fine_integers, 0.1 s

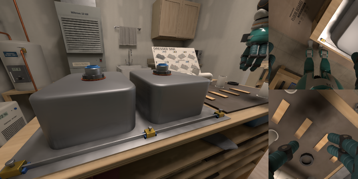R 104 -724 154, 1 1 -100, -22 98 1, 48, tips 0 -33 145, 12 32 147, -12 31 147. L 468 71 349, 0 0 -100, 0 -100 0, 126, tips 0 75 145, 12 -74 147, -12 -74 147. Base. Head -46 20. Camera 172 -67 197, 65 -67 -34, -72 -70 0
10403,-72364,15364,-3479,31137,135,4758,0,-3311,14533,1151,3175,14663,-1152,3139,14665,46837,7148,34876,31371,18,-13,12610,0,7513,14545,1151,-7404,14655,-1152,-7404,14655,0,0,0,-8001,3487

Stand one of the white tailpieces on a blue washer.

5882,-76617,14163,-3508,31172,47,4826,0,-3296,14585,1151,3222,14692,-1152,3176,14670,46827,7149,34907,31378,19,-8,12610,0,7514,14544,1151,-7404,14655,-1152,-7404,14655,4,-13,0,-7997,3484
